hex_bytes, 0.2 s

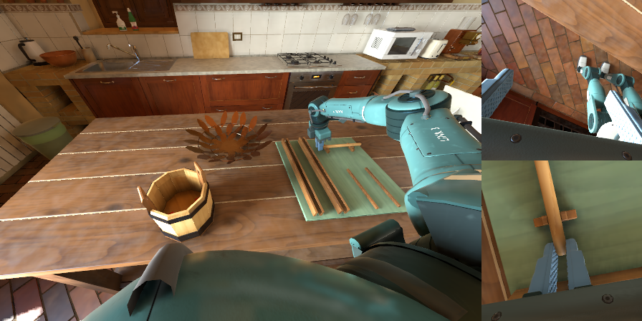R 363 474 572, 33 94 3, 9 0 -100, 12. L -513 131 55, 0 100 0, 93 1 37, 110. Base. Head -21 45. Camera 509, 0 70 71, 100 0 0

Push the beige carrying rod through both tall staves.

83E80C6F57F680181BFED800800800800800800000800800800800800
